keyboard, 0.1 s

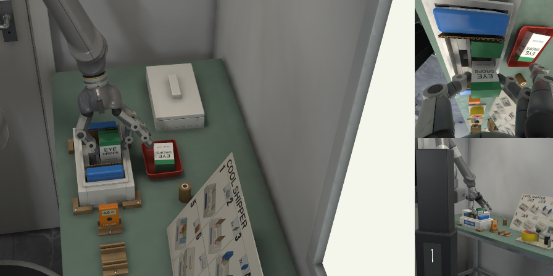R -201 1277 1304, 16 95 -28, 97 -10 22, 49, tips 0 -37 176, 30 103 173, 0 35 178, -30 103 172. Base. Camera 1394, 3 69 72, 100 -4 0

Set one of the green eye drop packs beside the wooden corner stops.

> r14 w1 x15 ring 0 -2 1
